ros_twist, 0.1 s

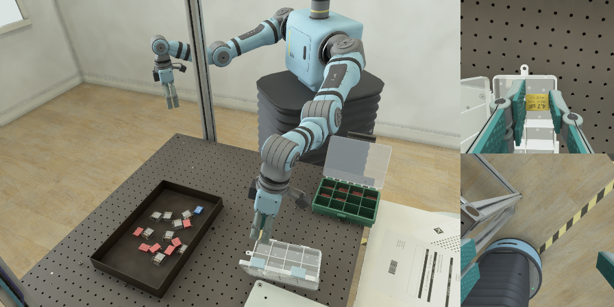R 553 -212 891, 0 0 -100, 0 -100 0, 120. L 470 549 891, 16 -6 -99, -60 -80 -5, 26. Camera 669 1039 1519, -22 -77 -60, -95 32 -7

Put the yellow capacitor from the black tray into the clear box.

right_twist: {linear: {x: 0.000, y: 0.000, z: 0.000}, angular: {x: 0.00, y: 0.00, z: 0.00}}
right_gripper: {position: 0.120}
left_twist: {linear: {x: 0.002, y: -0.003, z: -0.026}, angular: {x: 0.00, y: 0.00, z: 0.00}}
left_gripper: {position: 0.000}
